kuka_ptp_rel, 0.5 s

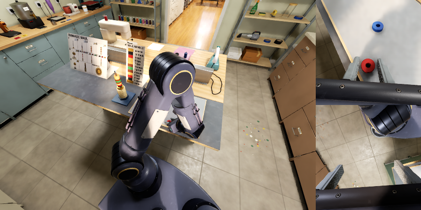R joints -32 -30 -3 104 -21 115 22, 179 -280 350, 0 0 -100, 0 100 0, 110. L joints -37 44 -9 125 -69 62 -23, 376 197 31, 24 67 -71, 94 -35 0, 37. Torso joints 505. Camera 33 42 653, 51 36 -78, 57 -82 0

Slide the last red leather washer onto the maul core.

L: PTP_REL {A1 0.10, A2 0.35, A3 -0.08, A4 -0.04, A5 -0.16, A6 -0.12, A7 0.21}
L: GRIP(0.3)
